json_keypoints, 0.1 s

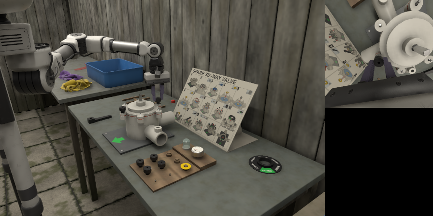R 745 -26 930, 0 0 -100, -92 39 0, 27. Base. Camera 50 -892 1310, 60 72 -37, 76 -65 -3
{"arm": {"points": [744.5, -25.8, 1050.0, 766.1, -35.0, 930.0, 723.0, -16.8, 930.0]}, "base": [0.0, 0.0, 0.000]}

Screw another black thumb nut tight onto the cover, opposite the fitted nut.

{"arm": {"points": [744.4, -25.8, 1050.0, 755.4, -40.0, 930.0, 733.6, -11.7, 930.0]}}
